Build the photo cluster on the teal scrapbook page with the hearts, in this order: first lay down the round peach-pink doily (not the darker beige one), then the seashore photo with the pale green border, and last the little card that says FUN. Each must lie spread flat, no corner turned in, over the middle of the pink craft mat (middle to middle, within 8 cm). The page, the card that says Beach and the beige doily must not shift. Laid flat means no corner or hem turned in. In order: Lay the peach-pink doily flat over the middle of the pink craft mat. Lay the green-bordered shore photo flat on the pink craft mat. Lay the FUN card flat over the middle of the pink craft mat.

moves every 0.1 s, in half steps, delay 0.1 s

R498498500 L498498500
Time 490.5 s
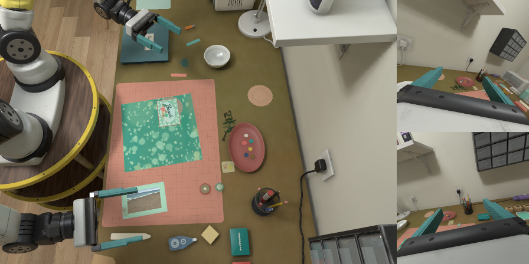C565 R455678276597517519520500402110e369584285 L469684423585514450453481414110e388589455

L512504498502498502500
L535512493505496509500
L560520488506492513500
L581528485508490515500
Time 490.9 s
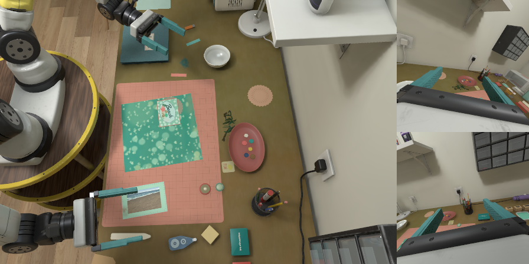C565 R455678276597517519519500402110e369584285 L474686423586519452455481412110e389589453

L589536484510490518500
L589540484510490518500
L587542482512488518500
L587544484511488520500
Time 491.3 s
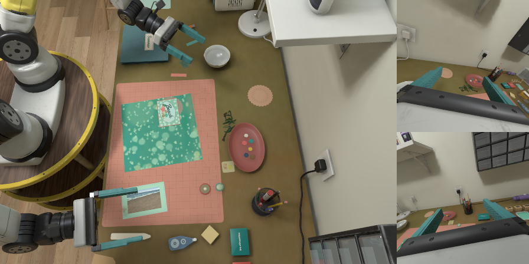C565 R456678276597517519519500402110e369584285 L494694419586533460464482408110e398592447

L587546484511488522500
L587548486513486522500
L585548486513486522500
L583550485513486522500
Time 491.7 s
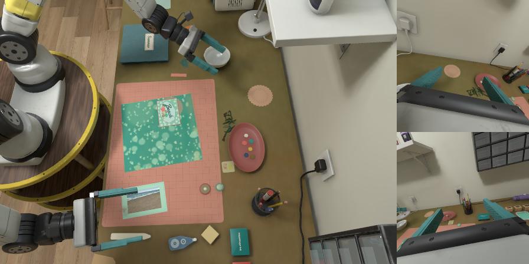C565 R455678276597517519519500402110e369584285 L517706415581551472476486404110e411599437

L583554485513488520500
L583556485511488520500
L580558489511486520500e560566444
L578560489511488520500e558576447
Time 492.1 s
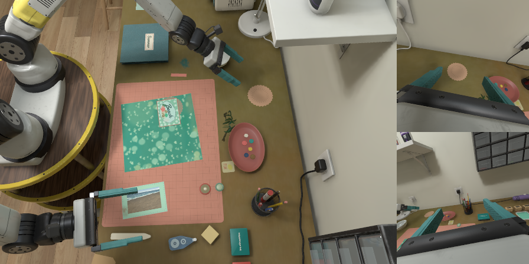C565 R455678276597517519519500402110e369584285 L533718412575564483486490402110e421607430

L577562486512490518500
L574566490512488516500
R497498504 L566568493510490516500e551614485
L557570494508492513500e543620482
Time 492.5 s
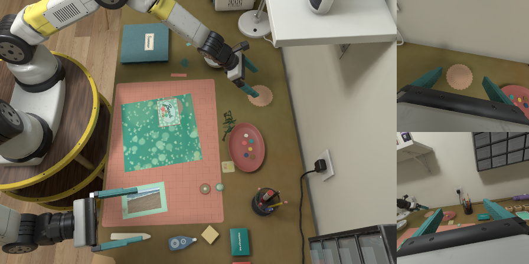C565 R455678276597517519519500402110e369584285 L550732409566575494494497400110e433626423

R498498502 L541560498505494509500e532604484
L522546501504496503500e518574488
L510526503e509544493
hold
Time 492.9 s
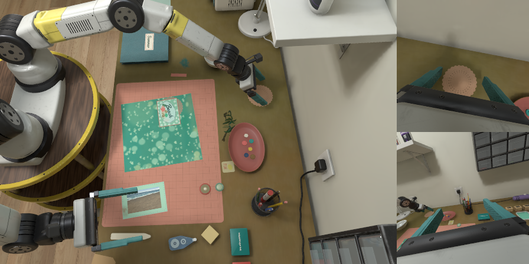C565 R455678276597517519519500402110e369584285 L558744408561579499498500400110e440647420

L500500502
hold
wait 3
L495496503
hold
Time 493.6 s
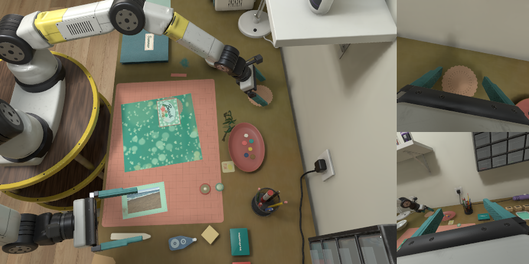C565 R455678276597517519519500402110e369584285 L559745408562579499498500400110e440648420

hold
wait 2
L496502499
L496506499
L498508502
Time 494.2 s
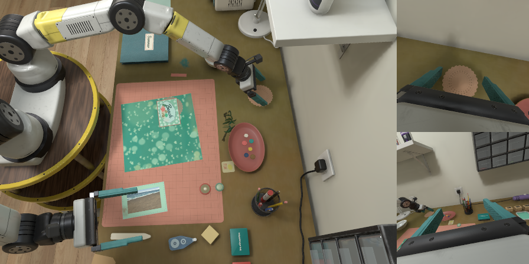C565 R455678276597517519519500402110e369584285 L558745408562579499498500400110e440648420

L498508502
L496508501
L496508501
L498510502500500502500
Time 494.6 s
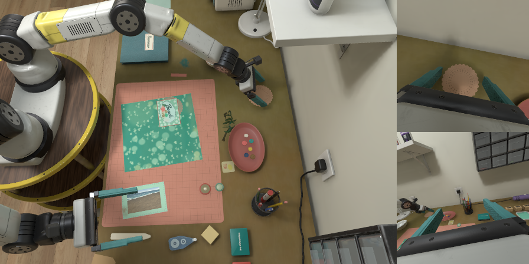C565 R455678276597517519519500402110e369584285 L558747408562579499498500400110e440649420

L498510502
L496508501
L498504502
L498506500
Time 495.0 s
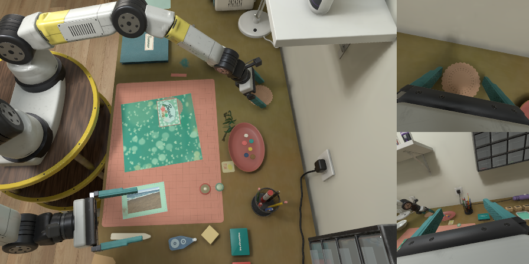C565 R455678276597517519519500402110e369584285 L558750408561579499498500400110e441652420

L498506500
L498506502
L498510502
L498498502
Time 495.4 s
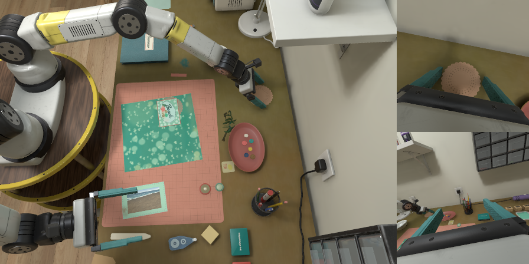C565 R455678276597517519519500402110e369584285 L558750408561579499498500400110e441653420

hold
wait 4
L496500499
L496502499500500500460
L496502501500500500460
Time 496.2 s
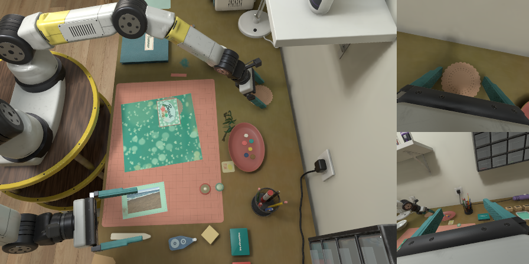C565 R455678276597517519519500402110e369584285 L558750408561579499498500400110e441652420

L496502501500500500460
hold
L498502502500500500460
L499502508498500500490
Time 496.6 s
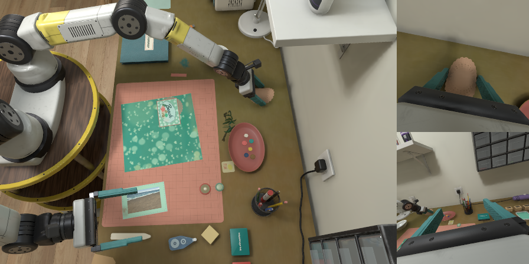C565 R455678276597517519519500402110e369584285 L558750407561579499498500400068e441652419

L499502506500500500490
R498498502 L499502506500500500490
L497502506500500500490
L499502506500500500490
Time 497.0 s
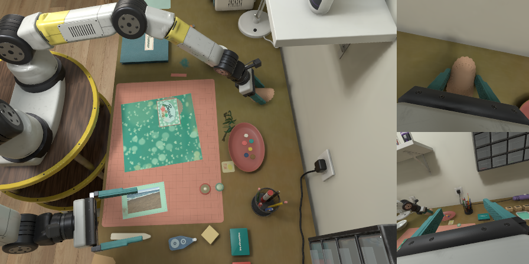C565 R455678276597517519520500402110e369584285 L558750408561579499498500400067e441652420

L499502504500500500490
L498502498500500500503
R498498502 L497500504
L498496502
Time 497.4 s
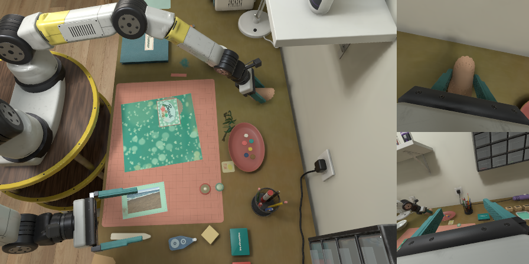C565 R455678276597517519519500402110e369584285 L558750408561579499498500400055e441652420

L498490502
L498480502
L498472502
L498470500
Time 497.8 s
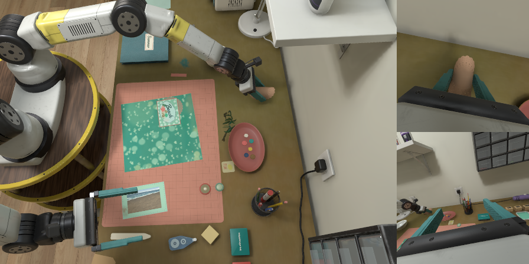C565 R456678276597517519520500402110e369584286 L558748408561579499499500400054e440651420

L498472500
L498480502
L498492502
hold
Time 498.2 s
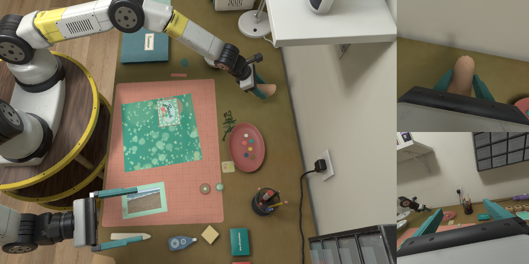C565 R455678276597517519519500402110e369584286 L558743408561579499498500400054e440647421

hold
L474492486500504500500
L447486472500508500500
L425480459500510502500
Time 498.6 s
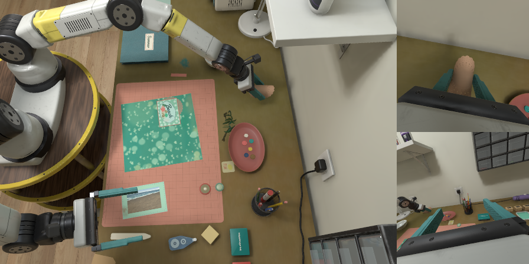C565 R456678276597517519520500402110e369584285 L555743406561579498496500400054e439644420

L410484451499512504500
L404486448500512502500
L402488448500514502500
L403490446501514504500
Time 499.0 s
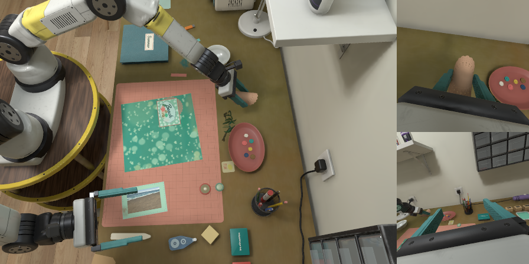C565 R455678276597517519520500402110e369584285 L533739393560580491486500401054e431621409

R498498502 L402494448501514504500
L403496446501516504500e466456451
L403496446501516504500
L403498446499514504500
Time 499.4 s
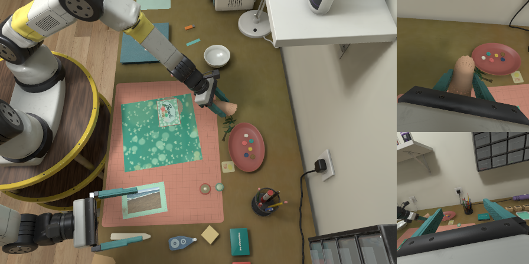C565 R455678276597517519520500402110e369584285 L512738381556581485475500403054e423610395

L403500446499514504500
L404502448501516504500
L403506446501514504500
L403508446502512502500
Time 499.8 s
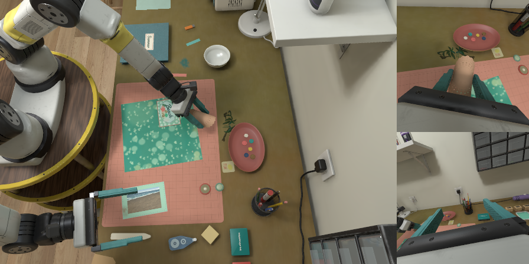C565 R455678276597517519520500402110e369584285 L491738369552583480464500407054e414604382

L404510448502512502500e457494429
L406516451502512502500e458502427
L410522451500510502500e455512417
L421528457500508502500e457524415
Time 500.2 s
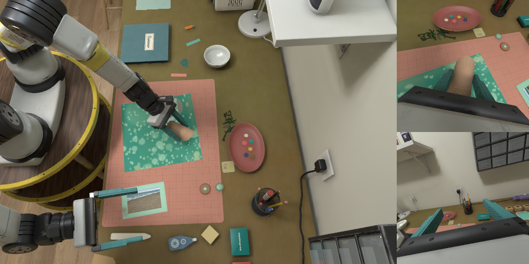C565 R455678276597517519519500402110e369584285 L473741359550584477457500410054e406603370

L438532467e461534420
L462532481e478536440
L481528491500500500540e495530467
L492516499500500500540e502518486
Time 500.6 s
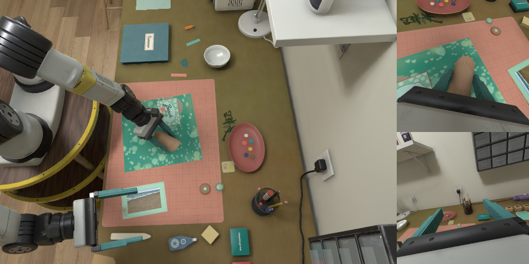C565 R455678276597517519519500402110e369584286 L461748352548584475455500411054e398609353

L496504501500500500540e503506496
L498498502500500500540e502500500
L498498500500500500540e502500502
L498498500500500500533e502502500
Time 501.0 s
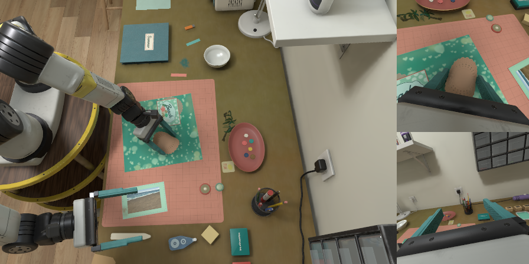C565 R455678276597517519519500402110e369584286 L461749352548584475455500411088e398611351

hold
hold
hold
hold
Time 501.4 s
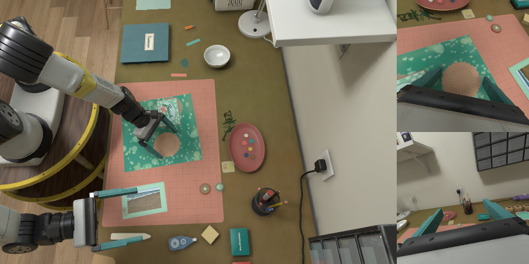C565 R455678276597517519519500402110e369584286 L461749352548584475455500411110e398611351

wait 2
R497522506499500510500 L500472512
R496548512495500520500 L500446526
R493568521494500525500 L503438553
R488584527494502529500 L507440578500496500500
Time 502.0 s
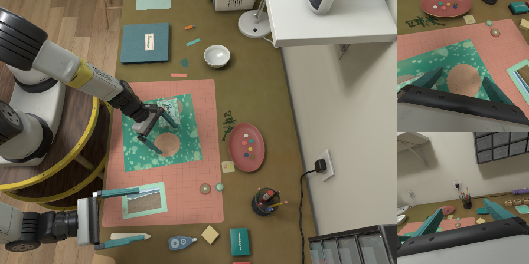C565 R455688278594530519519500402110e371584286 L461740358548584476455500411110e397602359

R484592530493502533500 L509446594500494500500
R480592529495500536500 L508456600500494500500
R479590531493500535500 L508464602500492500500
R477590533493502537500 L510468604500492500500
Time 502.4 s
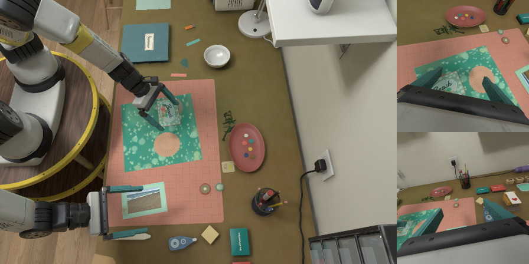C565 R452706283585550517519501402110e376586285 L463731376550584478459500409110e398594372

R477590533493502537500 L509474606500492500500
R477588533493502537500 L509476606500492500500
R475588535493500535500 L509480606500492500500
R475588537493500533500 L509482608500492500500
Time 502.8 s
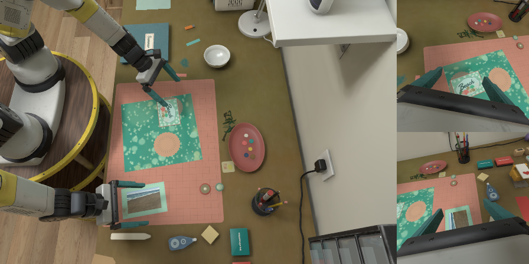C565 R447726291568572512518500402110e386590286 L465725400551584481464500407110e400589389

R477582535494502531500 L509484608500492500500
R479574533494502527500 L509486608500492500500e510500562
R484554528497500520500 L507488608500490502500e512504556
R487534518498500512500 L509490608500492500500
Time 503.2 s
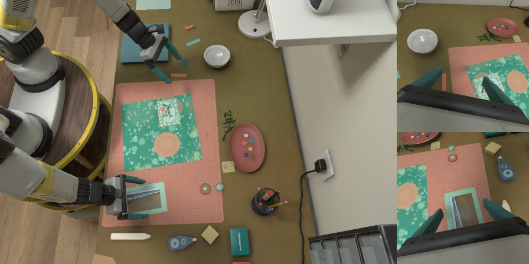C565 R443744298551586509517500402110e401597290 L467722424552584484470500405110e402587405

R493516509 L509492606500492500500
L508494604500492500500
L506496584500494500500
L504498561500496500500
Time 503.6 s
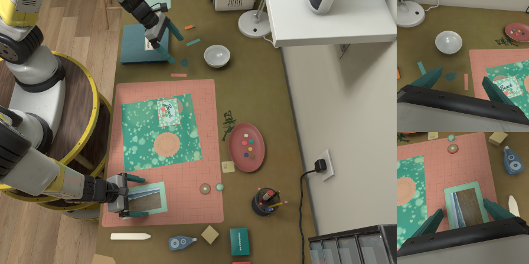C565 R441748300548588509517500401110e406600292 L470721448552584487476499403110e405590419

L502498531
L499498510
L498500502502498500500
L498500500
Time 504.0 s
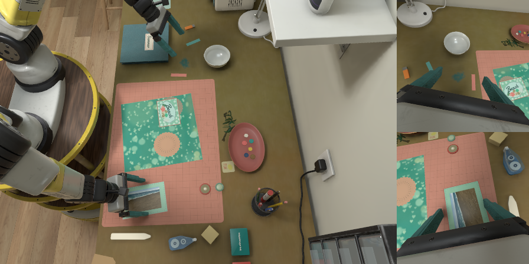C565 R442748300548588509517500401110e406600292 L470721453552584487477499403110e406590421

hold
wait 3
R498498502 L500500498
hold
L498498500
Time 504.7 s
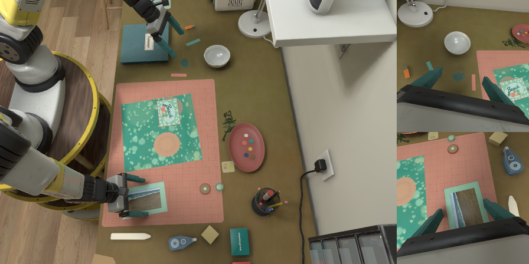C565 R441747300548588509517500401110e406600292 L470721452552584488478500403110e406590421

hold
hold
R500508498
R503516494
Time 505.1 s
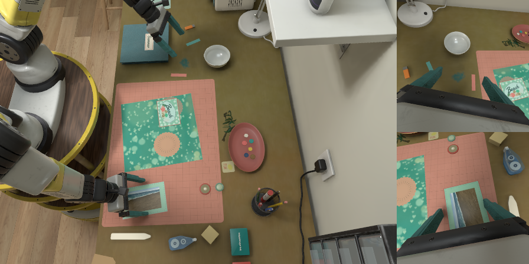C565 R442748300548588509517500401110e407601292 L470721452552584488478500403110e406590421

R501514496
R498510500e506514489
R498506502e503510490
Re505508497
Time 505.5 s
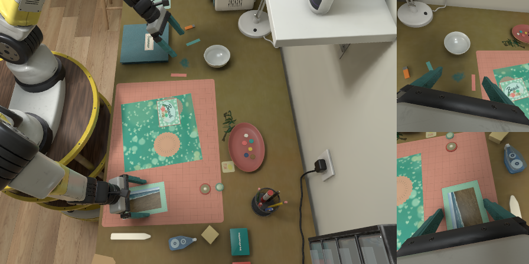C565 R442750299548587508517500402110e408603290 L470721452552584488478500403110e406590421

R498504500502500500490
R498504502502500500490
R498504502502500500490
hold
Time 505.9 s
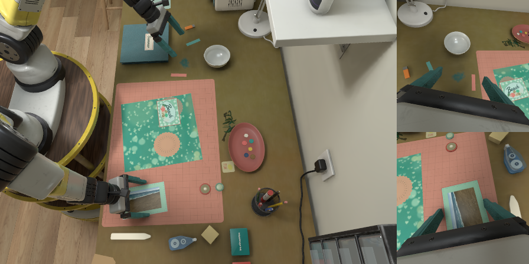C565 R442750299548587508517499402110e408603290 L470721452552584488478500403110e406590421

hold
R498504502502500500490
R498504502502500500490
R497504504502500500490
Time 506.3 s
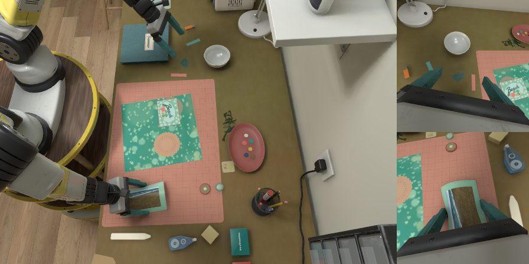C565 R442750299548587508517499401092e408603290 L470721452552584488478500403110e406590421

R497504504502500502490
R497504504502500502490
hold
R498504502502500500490
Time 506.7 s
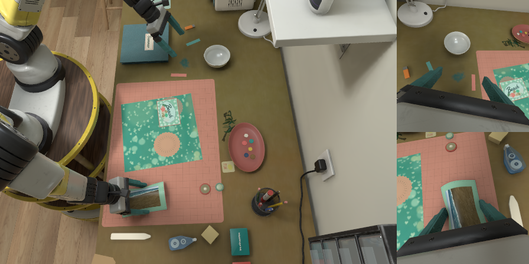C565 R442750299548587508517499401082e408603290 L470721452552584488478500403110e406590421

R498504502502500500490
hold
R497504504502498500497
hold
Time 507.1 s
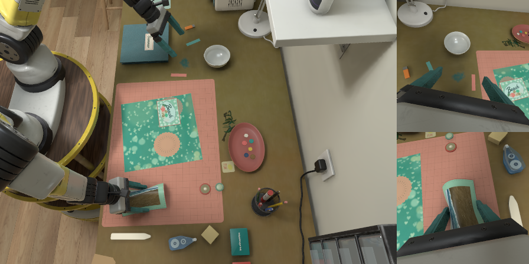C565 R442750299548587508518499402071e408603290 L470721452552584488478500403110e406590421

R497502504
R497494504
R497486504
R496480501
